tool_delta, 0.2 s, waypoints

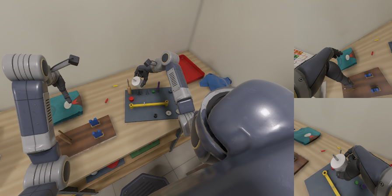R -49 556 532, -37 89 -27, -59 0 81, 33, tips 14 13 124, 14 78 125, 6 45 63, -10 42 56, -22 42 51. L -338 416 345, 0 100 0, 57 0 -82, 96, tips 15 12 123, 21 -106 124, 4 -106 125, -13 -107 122, -28 -104 102. Base. Camera 739, 0 80 60, 100 0 0

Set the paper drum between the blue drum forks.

R572504545514465459485t502523496i503477495m500500500r500500500l501499501 L500500500500500500500 B500500500
